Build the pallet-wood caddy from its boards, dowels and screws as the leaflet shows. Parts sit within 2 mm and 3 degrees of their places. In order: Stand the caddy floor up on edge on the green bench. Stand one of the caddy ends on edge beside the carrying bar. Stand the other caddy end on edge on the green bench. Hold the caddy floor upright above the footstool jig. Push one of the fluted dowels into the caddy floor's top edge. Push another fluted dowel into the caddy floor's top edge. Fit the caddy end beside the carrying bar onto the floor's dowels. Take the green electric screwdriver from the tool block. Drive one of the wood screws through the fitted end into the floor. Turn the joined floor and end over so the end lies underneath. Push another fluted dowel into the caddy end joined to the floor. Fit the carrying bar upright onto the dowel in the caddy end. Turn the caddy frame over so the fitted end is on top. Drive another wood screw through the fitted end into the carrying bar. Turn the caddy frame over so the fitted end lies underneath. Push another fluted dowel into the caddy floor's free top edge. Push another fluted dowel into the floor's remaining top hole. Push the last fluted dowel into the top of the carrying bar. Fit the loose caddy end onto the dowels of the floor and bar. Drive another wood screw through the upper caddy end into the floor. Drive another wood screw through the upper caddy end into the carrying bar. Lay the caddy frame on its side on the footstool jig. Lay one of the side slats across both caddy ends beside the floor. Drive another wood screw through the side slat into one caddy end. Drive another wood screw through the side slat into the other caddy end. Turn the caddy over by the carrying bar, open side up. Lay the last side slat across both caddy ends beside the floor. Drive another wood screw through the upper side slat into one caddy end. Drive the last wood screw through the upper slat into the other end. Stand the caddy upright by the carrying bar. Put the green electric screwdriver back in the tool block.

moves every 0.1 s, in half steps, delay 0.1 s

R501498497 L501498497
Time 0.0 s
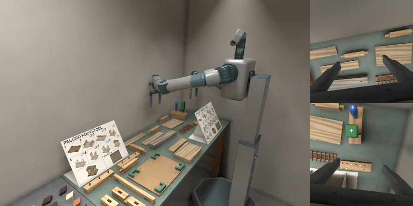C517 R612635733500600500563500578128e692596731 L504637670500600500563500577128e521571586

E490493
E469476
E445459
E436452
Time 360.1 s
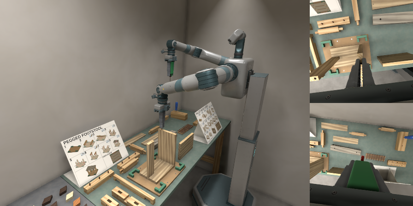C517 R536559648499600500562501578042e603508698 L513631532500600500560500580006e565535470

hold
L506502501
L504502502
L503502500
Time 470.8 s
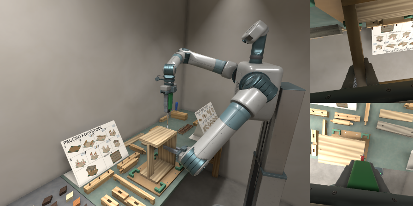C517 R522599525500600500560500580042e557513600 L518665527421499561439500421018e544619421

R502516499
R502516499
R502516499
R504512501
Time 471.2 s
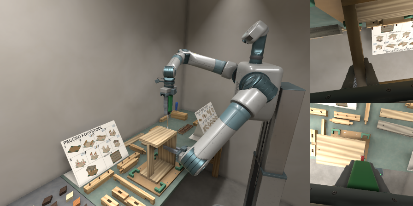C517 R522602525500600500560500580042e557514600 L518665527421499561439500421018e544619421

R504508501
hold
R503498501
hold
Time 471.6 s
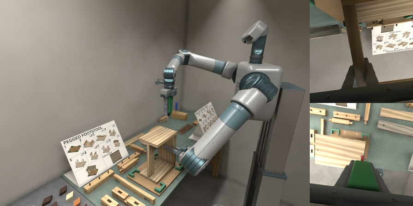C517 R522604525499600500560500580042e556515600 L518665527421499561439500421018e544619421

hold
R503500501
R503506501
R504512501
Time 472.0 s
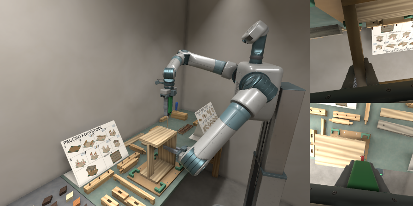C517 R522604525499600500561500580042e556515600 L518665527421499561439500421018e544619421

R504516501
R504518501
R503520503
hold
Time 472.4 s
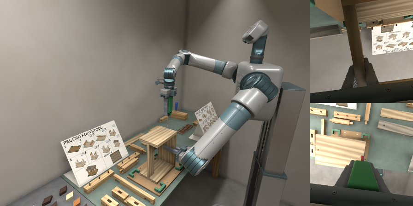C517 R522604525499600500560501580042e556516600 L518665527421499561439500421018e544619421

R505522503
hold
R504520501
hold
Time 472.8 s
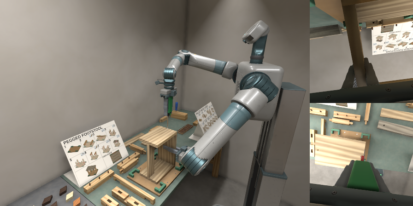C517 R522604525499600500560501580042e556516600 L518665527421499561439500421018e544619421

R503520501
R504520501
R504520501500502500500
hold
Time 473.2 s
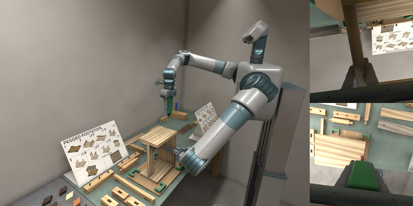C517 R522604525499600500560500580042e556516600 L518665527421499561439500421018e544619421

R504520501
hold
R503520501
hold
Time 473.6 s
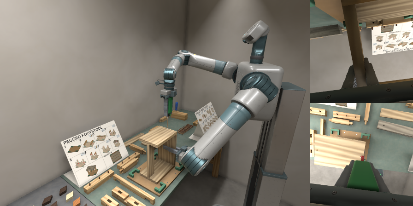C517 R522605525499600500560500580042e556516599 L518665527421499561439500421018e544619421

hold
R504520501
hold
hold
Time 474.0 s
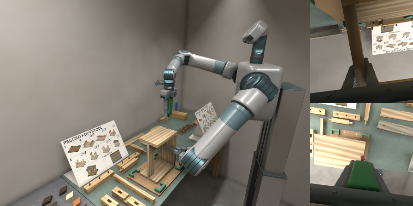C517 R522605525499600500560500580042e556517599 L518665527421499561439500421018e544619421

R503520501
hold
R503520501
hold
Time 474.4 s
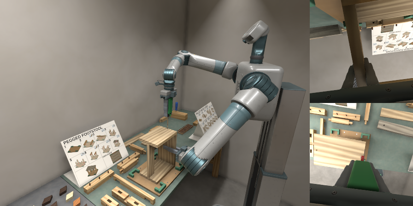C517 R522606525499600500560500580042e556517599 L518665527421499561439500421018e544619421

hold
R504520501
hold
R503520501
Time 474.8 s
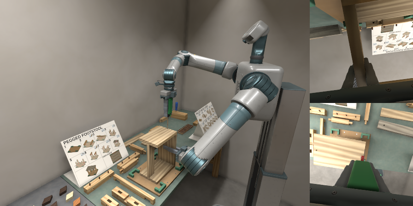C517 R522606525499600501560500580042e556517599 L518665527421499561439500421018e544619421

R503520501
hold
hold
R503520501
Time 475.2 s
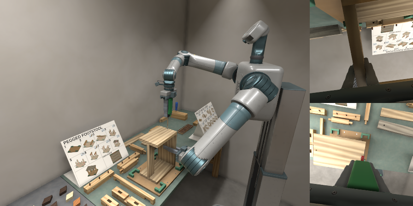C517 R522606525499600500560500580042e555517599 L518665527421499561439500421018e544619421

hold
hold
R504520501
hold
